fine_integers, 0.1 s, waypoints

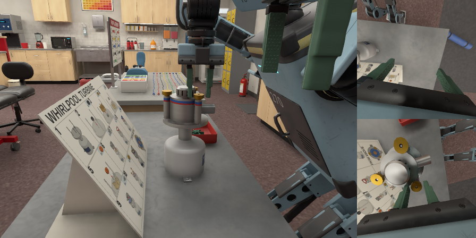R 375 96 249, 0 0 -100, -100 -6 0, 36. L 295 417 348, 0 0 -100, 0 100 0, 110. Base. Camera 408 682 375, 3 -95 -32, -100 -4 1
37511,9585,24857,-22824,21585,76,3609,29478,41746,34785,-16,31409,1,11000,0,0,0

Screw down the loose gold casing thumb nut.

37511,9585,28857,-22893,21487,102,3609,29458,41745,34758,-14,31408,-4,11000,1,49,-1
